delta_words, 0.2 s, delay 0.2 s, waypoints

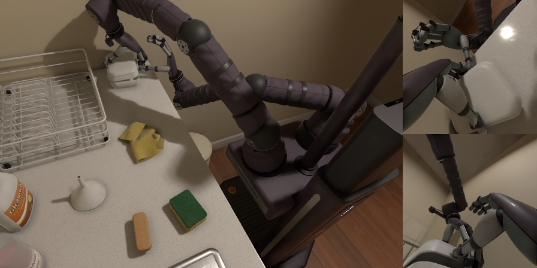R -175 549 883, -93 -36 -9, 34 -92 17, 104, tips 16 -16 139, 21 103 141, 4 103 140, -12 103 136, -28 106 121. L -263 610 882, -30 95 7, -90 -25 -36, 114, tips 11 35 132, 21 -102 141, 4 -102 140, -12 -101 136, -28 -102 121. Camera 1570, 7 75 66, 100 -9 0

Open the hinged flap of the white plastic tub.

R right 19 down 14 away 6 cw 1 tipleft 2 close 2t497502500i500500500m500500500r500500500l500500500 L right 4 down 3 away 2 tipright 1 close 10t502482507i500501501m501503500r500501500l500500500
